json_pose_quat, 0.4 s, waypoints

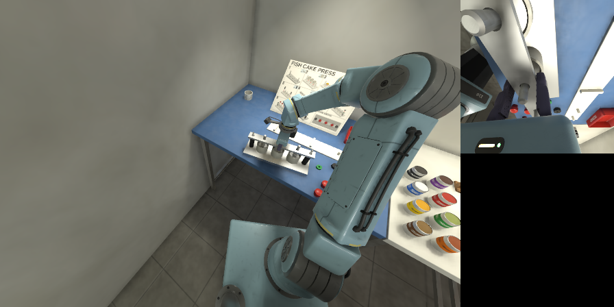R 532 17 93, 1 0 -100, 96 -29 1, 36. Camera 15 194 637, 61 8 -79, 13 -99 0
{"arm": {"position": [0.532, 0.017, 0.093], "rotation": [0.001, 0.803, 0.596, 0.004], "gripper": 0.036}}

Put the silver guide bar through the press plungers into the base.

{"arm": {"position": [0.531, 0.018, 0.092], "rotation": [0.001, 0.800, 0.600, 0.004], "gripper": 0.051}}
